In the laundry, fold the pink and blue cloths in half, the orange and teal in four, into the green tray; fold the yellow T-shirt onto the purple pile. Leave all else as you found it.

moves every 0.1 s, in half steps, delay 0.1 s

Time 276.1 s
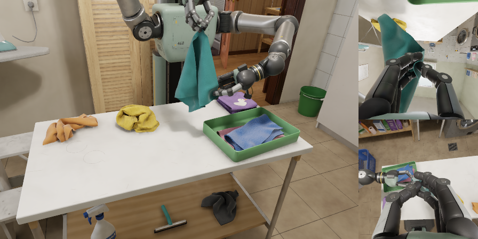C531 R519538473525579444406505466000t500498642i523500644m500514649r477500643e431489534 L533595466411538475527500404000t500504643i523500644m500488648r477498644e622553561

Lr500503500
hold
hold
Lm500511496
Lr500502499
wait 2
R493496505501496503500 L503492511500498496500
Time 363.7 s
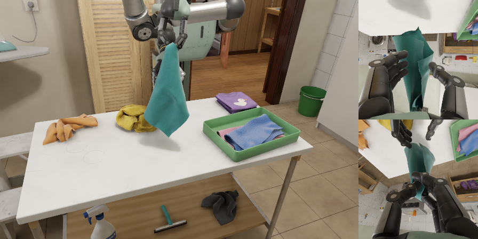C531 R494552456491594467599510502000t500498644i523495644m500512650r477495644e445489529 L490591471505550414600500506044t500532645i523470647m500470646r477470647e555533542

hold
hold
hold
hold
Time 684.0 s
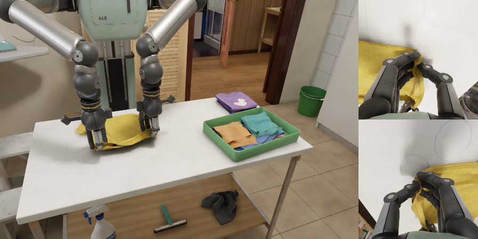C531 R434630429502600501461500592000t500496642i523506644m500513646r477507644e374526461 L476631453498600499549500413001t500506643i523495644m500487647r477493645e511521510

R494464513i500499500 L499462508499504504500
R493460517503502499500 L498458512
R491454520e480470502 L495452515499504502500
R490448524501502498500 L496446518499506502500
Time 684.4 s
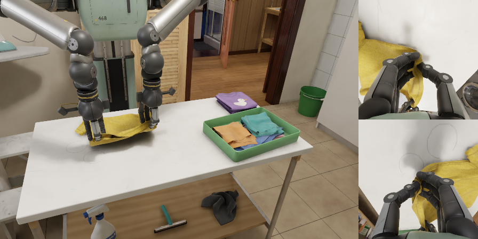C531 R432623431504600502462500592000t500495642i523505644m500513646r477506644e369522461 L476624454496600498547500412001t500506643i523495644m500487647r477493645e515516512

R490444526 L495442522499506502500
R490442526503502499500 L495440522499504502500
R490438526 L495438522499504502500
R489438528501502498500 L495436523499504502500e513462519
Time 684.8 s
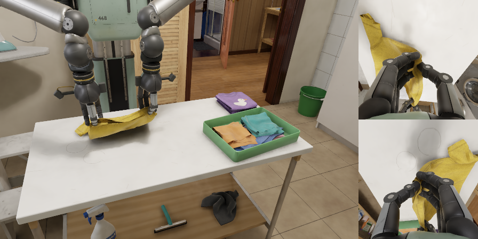C531 R430610437506600502463500593000t500495642i523505644m500513646r477506644e363515463 L475610459495600497543500410001t500506643i523495644m500487647r477493645e519508516

R489436528501502498500e477452512 L494434525499504504500e508460519
R488438530503500499500e482448515 L494436525499504502500
R489438528503500499500e483460514 L497436524499506502500
R490442524e485460514 L497438522
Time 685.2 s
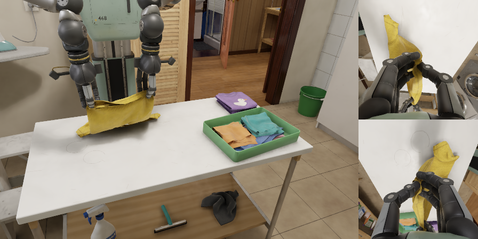C531 R428596443508600503464500593000t500496642i523505644m500513646r477506644e356505465 L473596464493600497540500408001t500506643i523495644m500487647r477493645e522499521

R491444522500502500500e490454518 L494442519501502503500
R491442522e490460518 L494442519
R493444523e490464518 L496442520
R493442523e495454522 L496442520
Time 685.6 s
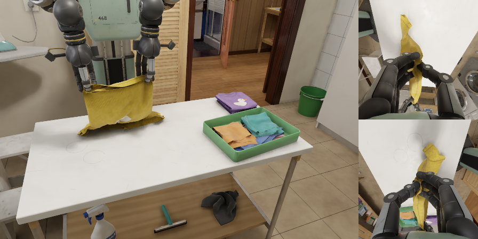C531 R426585447508600502465501594000t500496642i523505644m500513646r477506644e352496469 L472584467492600497539500408001t500506643i523495644m500487647r477493645e524492526

R491442522e493456523 L494442519
R491442522e493464521 L493442521
R491442520e494460525 L493442521e488458524
R493442521e495458528 L494442519e485452527
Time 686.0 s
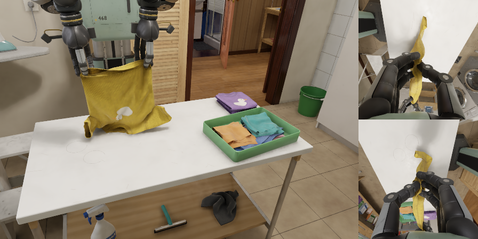C531 R424571452508600503465501594000t500496642i523505644m500513646r477506644e349487474 L471570471492600497539500408001t500505643i523495644m500487647r477493645e524485530

R493444523e497466524 L494442519e488462524
R493444521e498464527 L494442519
R494442519e498458533 L492442518
R492442518e499464531 L492444518e483460528
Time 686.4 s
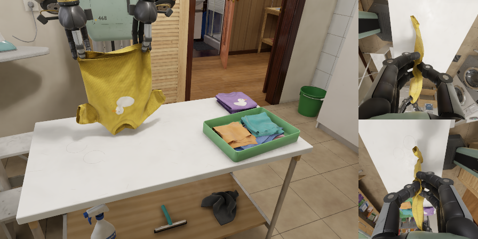C531 R422558456508600503465501594000t500496642i523505644m500513646r477506644e347478481 L470558475492600497539500408001t500505643i523495644m500487647r477493645e522476536

R491442520e499466531 L493442521500502500500e481458532
R493444521e501462536 L493444521e486470525
R495454517e503468530 L493454515e488478517
R496468511 L497468510e487480515
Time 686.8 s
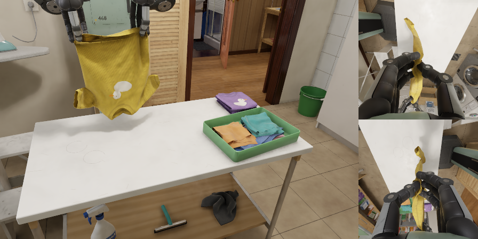C531 R420546460509600503465501594000t500496642i523505644m500513646r477506644e346469489 L468546479492600497538500408001t500505643i523495644m500487647r477493645e519468543

R498484506 L498484506e491488510
Le497496503
hold
R501498503
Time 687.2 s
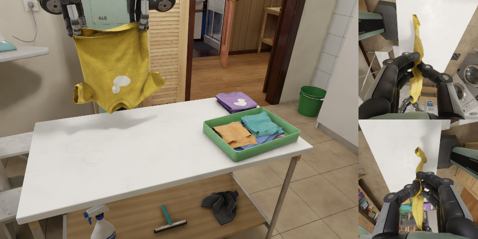C531 R420543461508600503465500594000t500496642i523505644m500513646r477506644e346467492 L468543479492600497538500408001t500505643i523495644m500487647r477493645e517465545

hold
hold
hold
hold
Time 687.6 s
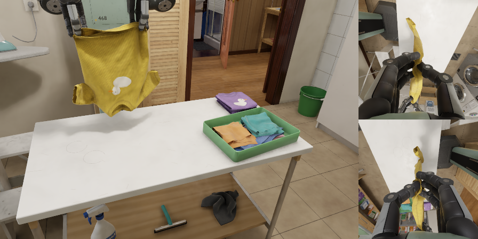C531 R420543461508600503465500594000t500496642i523505644m500513646r477506644e346467492 L468543479492600497538500408001t500505643i523495644m500487647r477493645e517465545

hold
hold
hold
hold
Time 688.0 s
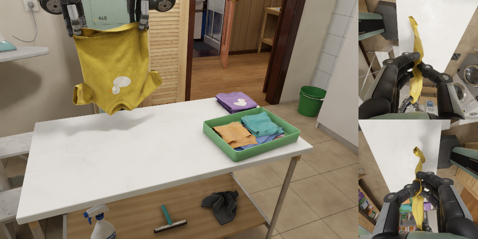C531 R420543461508600503465500594000t500496642i523505644m500513646r477506644e346467492 L468543479492600497538500408001t500505643i523495644m500487647r477493645e517465545

hold
hold
L501498503
hold
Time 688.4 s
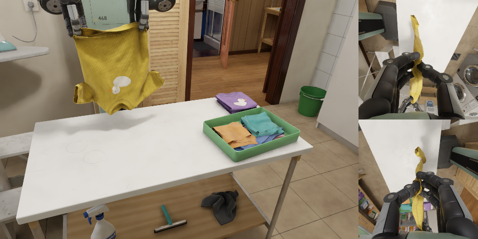C531 R420543461508600503465500594000t500496642i523505644m500513646r477506644e346467492 L468543479492600497538500408001t500505643i523495644m500487647r477493645e517465545

hold
hold
hold
hold
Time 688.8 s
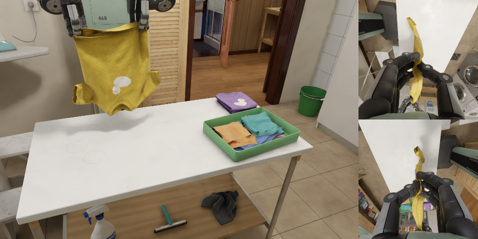C531 R420543461508600503465500594000t500496642i523505644m500513646r477506644e346467492 L468543479492600497538500408001t500505643i523495644m500487647r477493645e517465545

hold
hold
hold
hold
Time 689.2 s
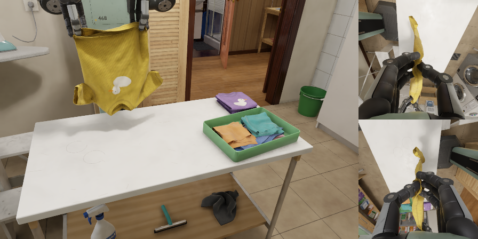C531 R420543461508600503465500594000t500496642i523505644m500513646r477506644e346467492 L468543479492600497538500408001t500505643i523495644m500487647r477493645e517465545

hold
hold
hold
hold
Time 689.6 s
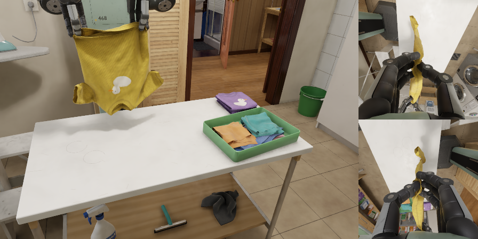C531 R420543461508600503465500594000t500496642i523505644m500513646r477506644e346467492 L468543479492600497538500408001t500505643i523495644m500487647r477493645e517465545

hold
hold
hold
hold
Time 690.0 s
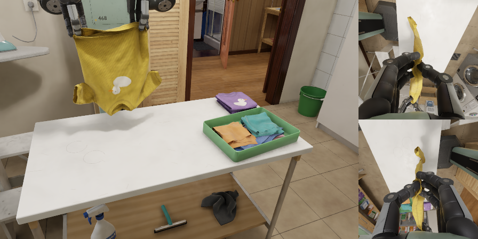C531 R420543461508600503465500594000t500496642i523505644m500513646r477506644e346467492 L468543479492600497538500408001t500505643i523495644m500487647r477493645e517465545

hold
hold
hold
hold
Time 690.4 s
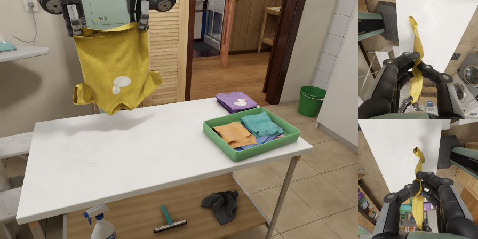C531 R420543461508600503465500594000t500496642i523505644m500513646r477506644e346467492 L468543479492600497538500408001t500505643i523495644m500487647r477493645e517465545

hold
hold
hold
hold
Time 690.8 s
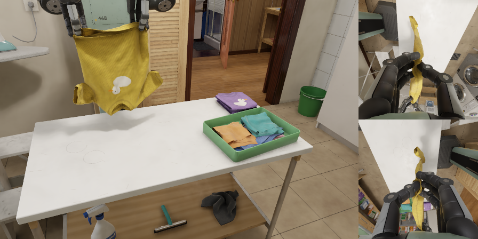C531 R420543461508600503465500594000t500496642i523505644m500513646r477506644e346467492 L468543479492600497538500408001t500505643i523495644m500487647r477493645e517465545

hold
hold
hold
R495498517504500501500 L495500517503500503500
R488500532508500502500 L490500532507502504500
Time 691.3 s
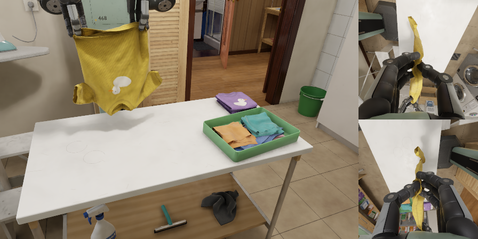C531 R420543461508600503465500594000t500496642i523505644m500513646r477506644e346467492 L468543479492600498538501408001t500505643i523495644m500487647r477493645e517465545

R482502549513498504500 L484502550511504504500i500501500
R479504558517498507500 L479504560515504507500
R478506562518498508500 L478508562518502508500
R479508560518498508500 L479508558518502508500t500492497
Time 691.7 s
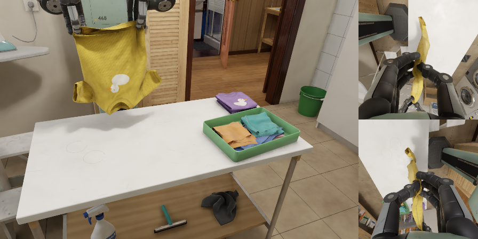C531 R416544472504599513464489593000t500496642i523505644m500513646r477506644e343468492 L463544491488599507536511407001t500505643i523495644m500487647r477493645e520466546

R478510556518500508500e492504498 L480510557518504508500e511508497
R480510555519500506500t500506498e492504499 L480512555519504506500
R480512555519498506500e496502501 L480512555519504506500t500492496r500503499
R479512552518498508500i500499500e496504499 L481512553518504508500i500501499m500510496
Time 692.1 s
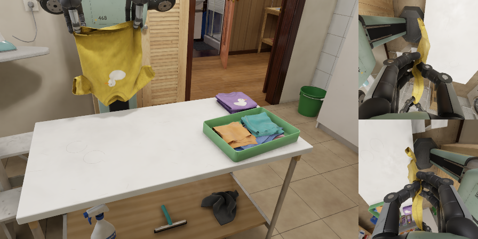C531 R411547485499596527464474590000t500496642i523505644m500514647r477506644e341469492 L459547503484596521533526409001t500505643i523496644m500486647r477493645e523468546

R482512551517498507500t500506497m500491497e494508494 L482514549515504507500
R484516551513498504500r500499500e488514490 L484516550513502506500
R484518551511498504500t500507497 L482518551513502506500
R481520553513500504500 L482520551513502504500
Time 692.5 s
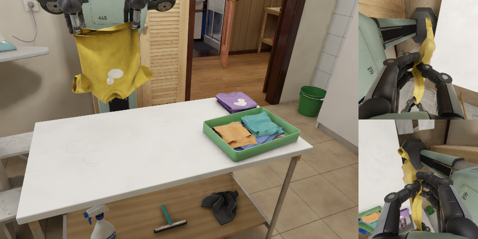C531 R407550496494592538464463586000t500496642i523504644m500514647r477506645e338471491 L455550514479592532530537412001t500504643i523496644m500486647r477494645e527473544

R483522547513500504500 L483522547511500504500
R484524543511498504500i500499500m500490497r500499500 L484526543511500506500
R487526534511498504500 L489528534511502506500
R492528525511500504500 L493528523511502504500
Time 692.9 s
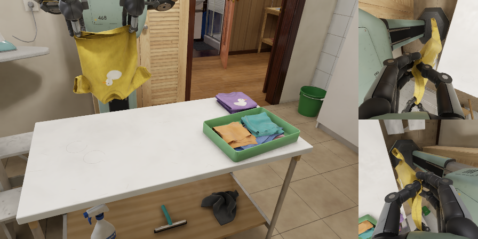C531 R403556505491589546465454582000t500497642i523504644m500514647r477505645e335476488 L451555524477589540528546415001t500504643i523496644m500486647r477494645e532480542

R495530515m500489497r500498500 L496530513508500502500
R498532508502500501500t500507497 L498534508
R500536506i500499499r500498499e511512487 L500538506
R500540506m500489496e511512487 L500540506
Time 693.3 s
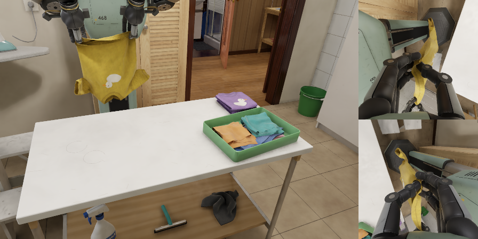C531 R402563508490586550465450579000t500497643i523503644m500514648r477504645e335480484 L450563526476586544527550418001t500504643i523496644m500486647r477494645e533485538

R498542506t500508496 L499542504
R498542506i500499500 L499544502
R499540504 L499542502e498516487
R499538502 L501538503
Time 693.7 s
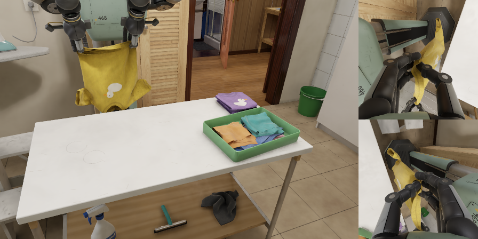C531 R402572509490586550465450580000t500497643i523502644m500514648r477503644e336484481 L450572526475586544526550418001t500504643i523496644m500486647r477494645e533490534

R502532501 L502532501
R504528495 L503528497
R507524485 L507524485
R510522474 L512522475
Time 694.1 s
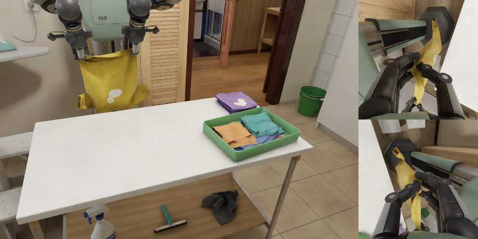C531 R403580507490586550465450580000t500497643i523502644m500514648r477503644e338488478 L451579525475586544526550418001t500504643i523496644m500486647r477494645e533493532

R513522464 L515522465
R517520459e533500488 L517520459
R518520457e537500489 L518520457
R517520459 L518520457
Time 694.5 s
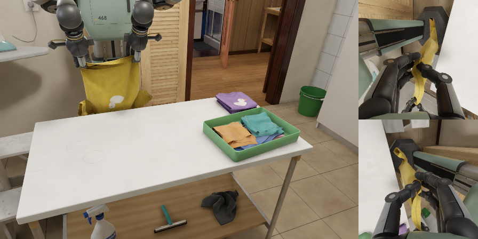C531 R406585499490586550466450579000t500497643i523502644m500514648r477503644e344489475 L454584517475586545526550418001t500504643i523496644m500486647r477494645e531495529

R517522459498500499500 L517522459496500499500
R515522461496500499500 L515522461
R515520461494500498500 L515522461496500499500
R517522459494500498500 L517520459494498498500
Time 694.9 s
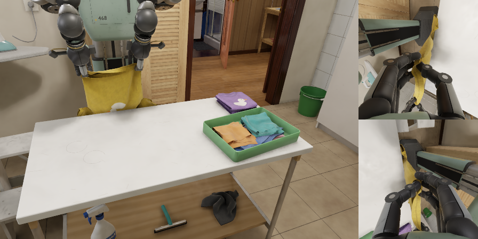C531 R409590489490587549465451580000t500497643i523502644m500514648r477503644e350490472 L457589507476587544526549417001t500504643i523496644m500486647r477494645e528496526

R518524457494500498500e528520486 L518522457492498498500e481500488
R518522457494500498500e522528484 L518522457494500498500
R518522455494500498500e523532482 L518522455494500498500
R518522455494500498500 L518522455494500498500
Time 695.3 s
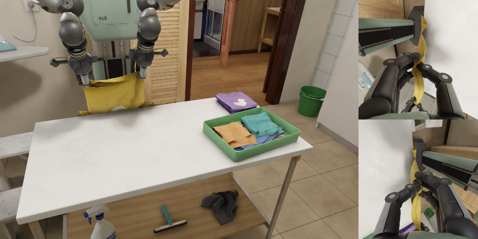C531 R413595479491589546465454582000t500497643i523502644m500514648r477503644e355495469 L461595497477589540527546415001t500504643i523496644m500486647r477494645e524497523

R518524455494500498500 L518524455494500498500
R518524455494502498500 L518524455495498496500
R518524457492502498500 L518524457493498496500
R518524457492500498500 L518524457492500498500
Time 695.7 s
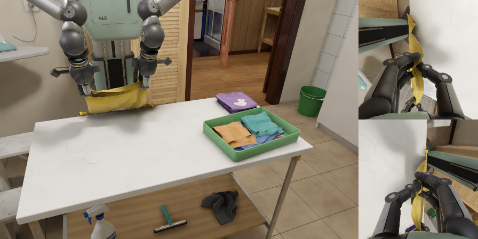C531 R417601468493590542465458584000t500497643i523502644m500514648r477503644e361499467 L465600486478590537529542414001t500504643i523496644m500486647r477494645e520499519

R518526457492500498500 L518526457492500498500
R518526457490500497500e520530490 L518526457490498497500
R517526459491500495500 L517526459490498497500
R515526459491502495500 L515526459490500497500
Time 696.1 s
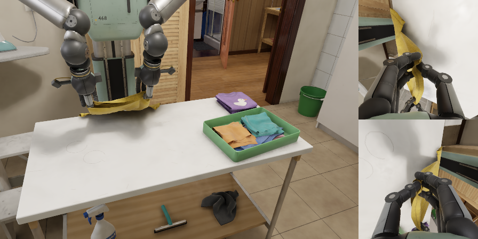C531 R421607458495593537464463586000t500497643i523502644m500514648r477503644e366503465 L469606476480593532530537412001t500504643i523496644m500486647r477494645e516502516

R518526457489502496500 L516526457489500496500
R518528457489500496500 L518526457489498496500
R517526459490500497500e525528493 L517526459490498497500
R517526461490502497500e523536493 L517528461491500495500
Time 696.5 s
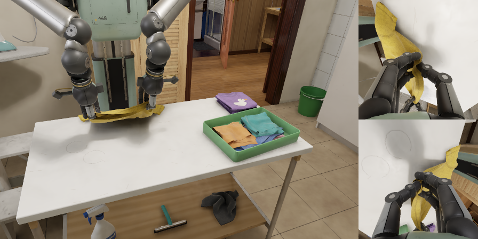C531 R425613448497595531463470588000t500497643i523502644m500514648r477503644e371508464 L473613466481595525531530410001t500504643i523496644m500486647r477494645e513506513

R516526463490502497500e521534494 L516524463491500495500
R513524464490500497500e522524497 L515524465490498497500e487534488
R513522466489500496500 L515524467490498497500e491536489
R515522465489500496500 L515524467489498496500
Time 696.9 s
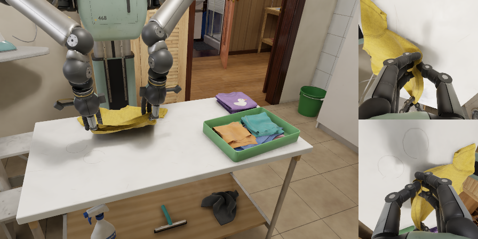C531 R428619439500597525464477590000t500497643i523502644m500514648r477503644e375514463 L476619457484597519533523408001t500504643i523496644m500486647r477494645e509512510

R515524467491502495500 L515522467489500496500
R514524469491502495500 L514524469491500495500e485536489
R512522468489500496500 L512522468491498495500e485538489
R512520470489500496500e511530497 L514520471490498497500
